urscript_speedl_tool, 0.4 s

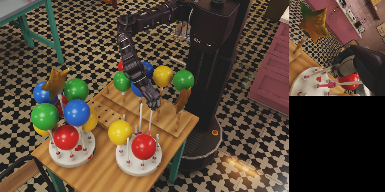R 73 925 785, 0 99 -15, 83 -8 -55, 2, tips 13 31 104, 19 45 105, 5 46 105, -8 34 51, -18 34 46. Base. Camera 1204, 3 74 67, 100 -4 0

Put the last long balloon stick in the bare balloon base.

speedl(in_tool([0.007, 0.004, 0.006, 0.00, 0.00, 0.00]), a=5)
rq_move(255)
set_thumb([0.000, 0.000, 0.000])
set_index([0.000, 0.000, 0.000])
set_middle([0.000, 0.000, 0.000])
set_ring([0.000, 0.000, 0.000])
set_little([0.000, 0.000, 0.000])
set_base([0.000, 0.000, 0.000])
